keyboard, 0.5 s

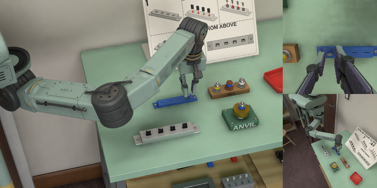R 126 1059 1188, -1 100 5, -98 0 -22, 18. Base. Camera 1121, -2 67 74, 100 3 0

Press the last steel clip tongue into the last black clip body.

> f18 q1
